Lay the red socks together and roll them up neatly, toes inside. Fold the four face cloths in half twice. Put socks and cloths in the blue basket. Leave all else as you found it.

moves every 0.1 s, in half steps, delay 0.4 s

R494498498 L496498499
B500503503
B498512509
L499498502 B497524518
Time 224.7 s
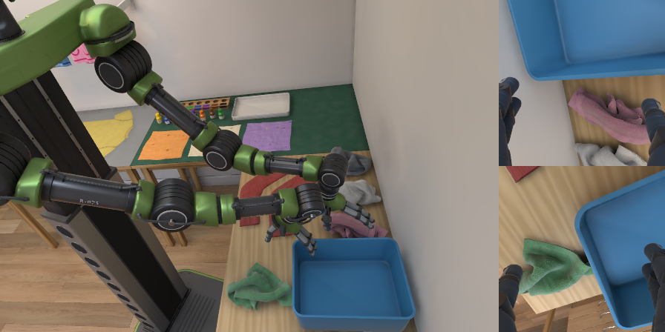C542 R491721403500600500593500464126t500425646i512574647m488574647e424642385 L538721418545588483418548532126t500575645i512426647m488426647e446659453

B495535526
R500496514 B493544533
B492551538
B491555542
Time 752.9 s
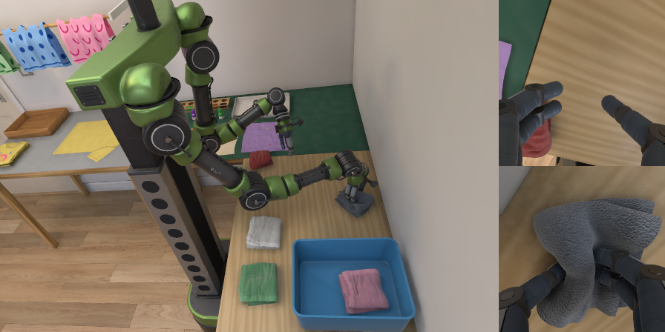C542 R559757478500600499428500431025t500478646i512520646m488520647e464696441 L497737538502600493526493404042t500530645i512471647m488471647e413706532

Ri500506500m500506500
hold
Ri500504500m500504500
Rt500497500i500505500m500505500
Rm500505500
Rt500495499i500507500m500507500
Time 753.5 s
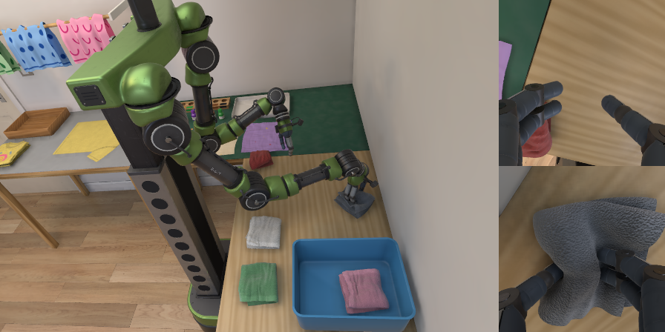C542 R559757478500600499428500431034t500474646i512525646m488525646e464696441 L497737538502600493526493404042t500530645i512471647m488471647e413706532

Rt500497500m500506501
Rt500495500i500507500m500507501
Rt500497500
Rt500495500i500507500m500507500
hold
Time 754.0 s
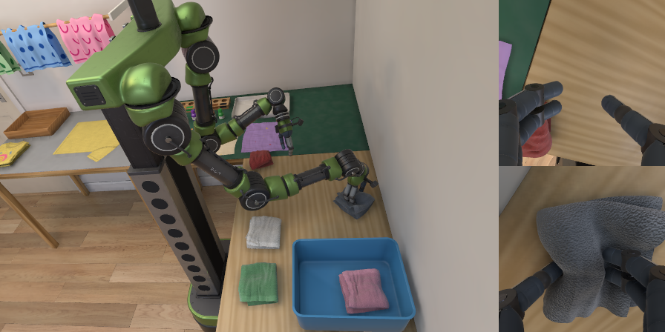C542 R559757478500600499428499431043t500470646i512531646m488531646e464696441 L497737538502600493526493404042t500530645i512471647m488471647e413706532

Rt500495500i500506500m500507500
Rm500505500
Rt500495500i500506500m500506500
hold
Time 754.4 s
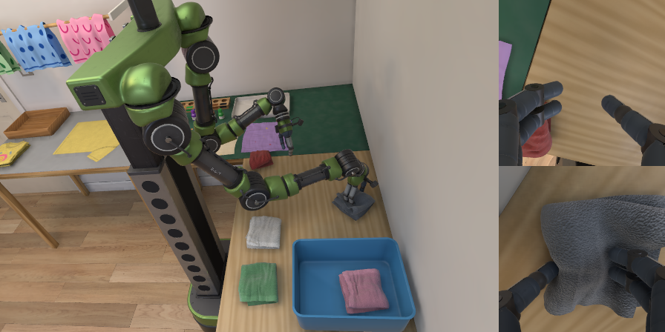C542 R559757478500600499428499431054t500466646i512537646m488537647e464696441 L497737538502600493526493404042t500530645i512471647m488471647e413706532

Rt500495500i500506501m500506500
Rm500504500
Rt500495500i500506500m500505500
Rm500504500
Rt500495500i500506500m500506500
hold
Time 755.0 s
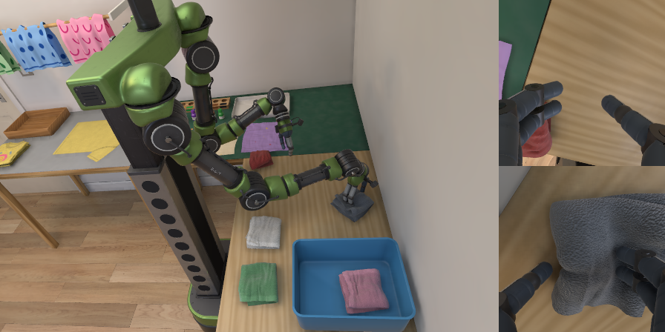C542 R559757478500600499428499431073t500457646i512547647m488547646e464696441 L497737538502600493526493404042t500530645i512471647m488471647e413706532

Ri500503500m500503500
Rm500501500
Ri500500499
Ri500499500m500499500
Ri500499500m500498500
Ri500498500
R498496499t500499500m500498500
R498482499i500498500
R498466499
R498460499t500499500
R498460499
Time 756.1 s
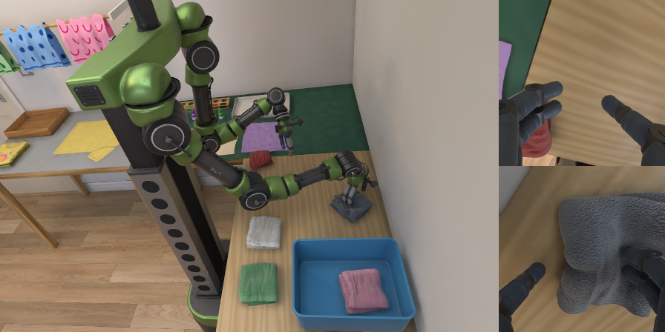C542 R559757478500600499428499431082t500451646i512551646m488551646e464696441 L497737538502600493526493404042t500530645i512471647m488471647e413706532

R495466497
R490470493t500499500
R481476485
R476480478i500501500m500501500
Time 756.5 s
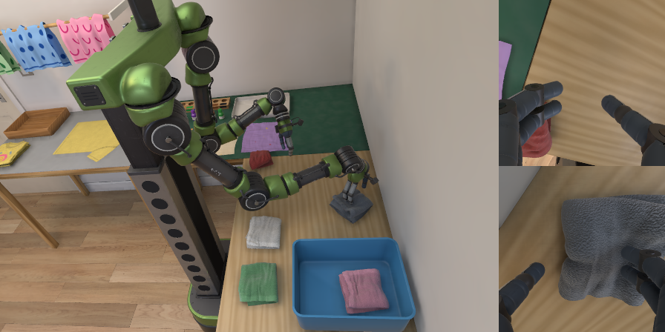C542 R559752478500600499428500431082t500450646i512549646m488550646e463696441 L497737538502600493526493404042t500530645i512471647m488471647e413706532

R467484470
R466488469
R473494476
hold
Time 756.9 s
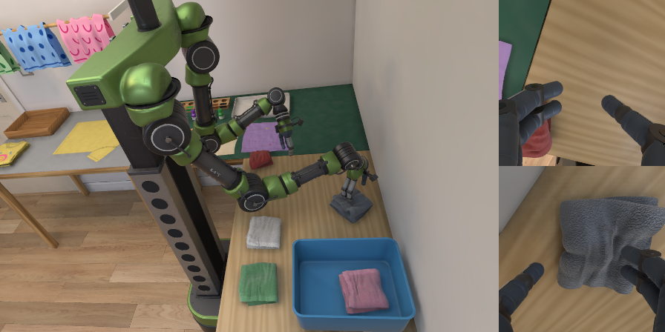C542 R557747476500600499428500431083t500450646i512549646m488550646e461698440 L497737538502600493526493404042t500530645i512471647m488471647e413706532

hold
R498498499
hold
R498500499t500501500i500499500m500499500
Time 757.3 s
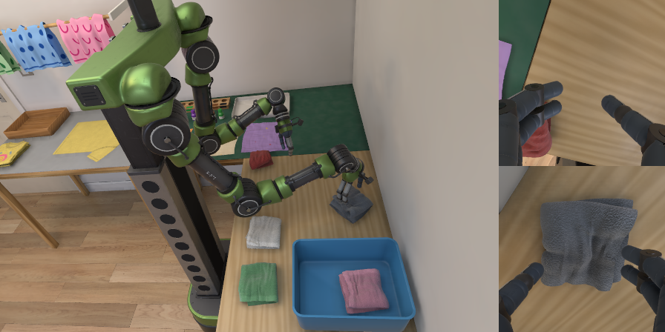C542 R552745472500600500428500431083t500449646i512550646m488550646e457700438 L497737538502600493526493404042t500530645i512471647m488471647e413706532

R498514499
R497528498t500500499
R496536499t500504500i500496500m500496500
R497536500t500502500i500497500m500497500
R497534500t500504500i500496500m500496500
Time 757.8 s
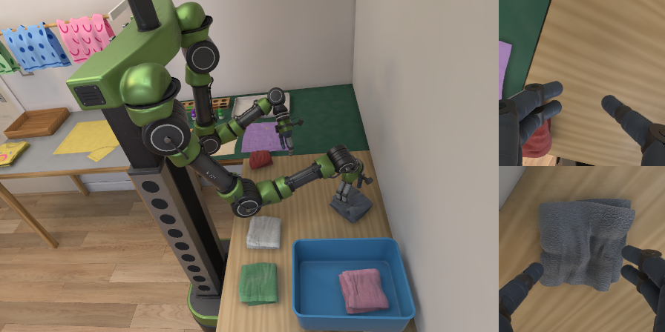C542 R552745472500600499428500431083t500450646i512550646m488550646e457700438 L497737538502600493526493404042t500530645i512471647m488471647e413706532

R498530499t500501500i500499500m500499500
R497524498
R498520499t500499500
R497518500
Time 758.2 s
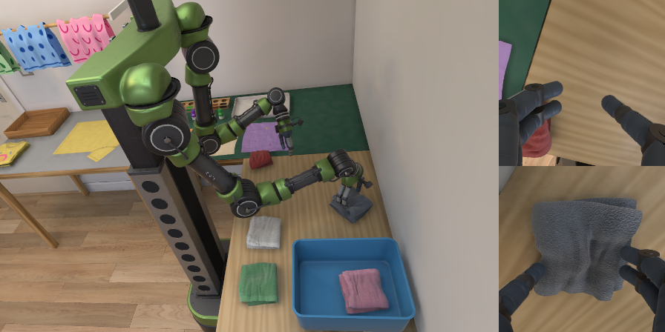C542 R552751472500600499428499431078t500452645i512547646m488547646e456700437 L497737538502600493526493404042t500530645i512471647m488471647e413706532

R497514500
R498508499
R498504499
hold
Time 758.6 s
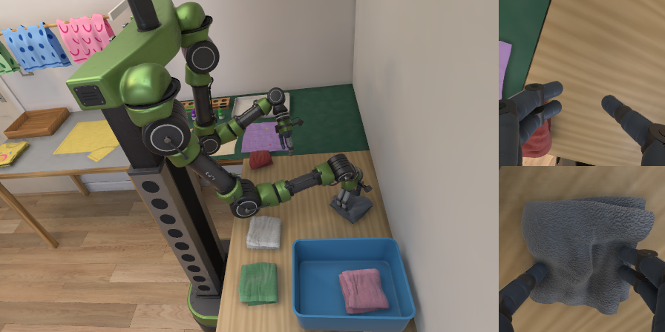C542 R552756472500600499428500431076t500453645i512546646m488546646e456700437 L497737538502600493526493404042t500530645i512471647m488471647e413706532

hold
Rt500501500i500499500m500498500
hold
Rt500503500i500498500
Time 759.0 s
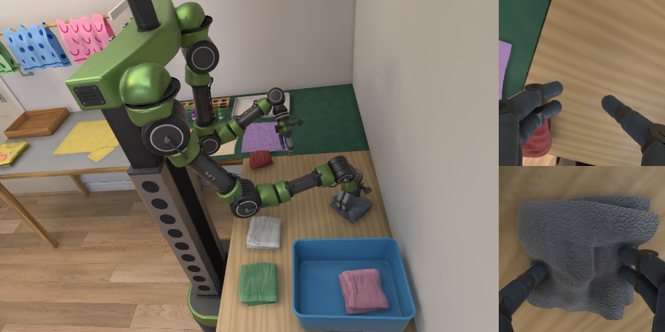C542 R552757472500600499428499431077t500453645i512546646m488547646e456700437 L497737538502600493526493404042t500530645i512471647m488471647e413706532

Rt500507500i500494500m500494500
Rt500511499i500491500m500491500
Rt500512499i500489500m500489500
Rt500510499i500490500m500490500
Ri500492500m500492500
Rt500503500i500495500m500495500
Rt500497501i500500501m500500501
Rt500493501i500504500m500505500
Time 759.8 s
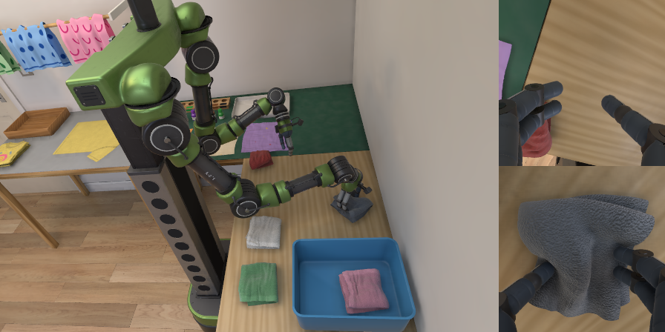C542 R552758472500600499428499431060t500463645i512540646m488540646e456700437 L497737538502600493526493404042t500530645i512471647m488471647e413706532

Rt500492501i500505500
Ri500506500m500506500
hold
Ri500505501m500504501
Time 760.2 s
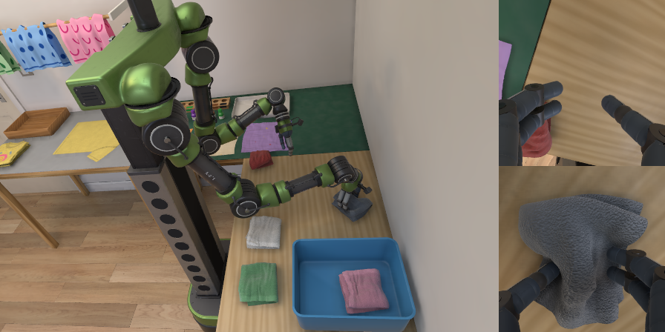C542 R552757472500600499428499431053t500465645i512535646m488535646e456700437 L497737538502600493526493404042t500530645i512471647m488471647e413706532

Rt500499500
Rt500503500i500498500m500498500
Rt500507499i500494499m500494499
Rt500511498i500491499m500491499
Rt500510498i500491499m500491499
Rt500507499i500492500m500492500
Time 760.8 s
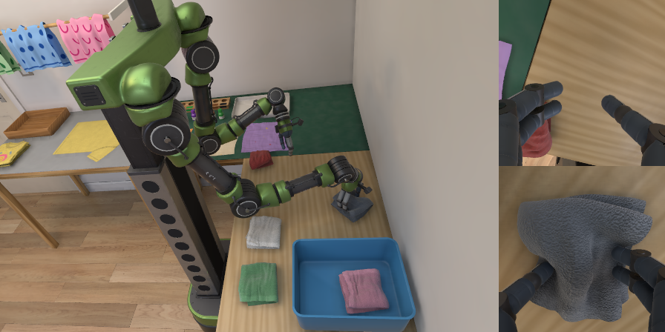C542 R552757472500600499428500431063t500460646i512540647m488541647e456700437 L497737538502600493526493404042t500530645i512471647m488471647e413706532

Rt500503500
Rt500501501
Rt500497501i500501500m500501500
Rt500494501i500504501m500504501
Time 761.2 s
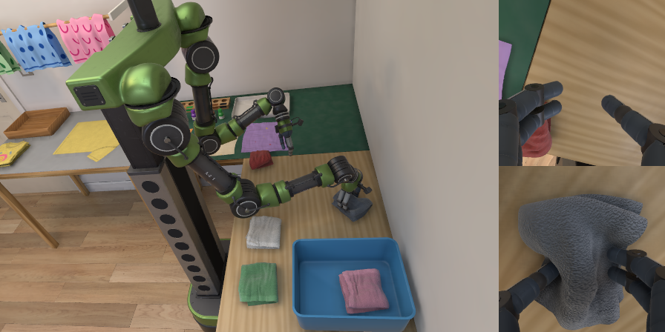C542 R552758472500600499428499431048t500469644i512533646m488534646e456700437 L497737538502600493526493404042t500530645i512471647m488471647e413706532

Rt500493501i500505501m500505501
Ri500505501
Ri500505501m500504500
Rt500501500i500503501m500501500
hold
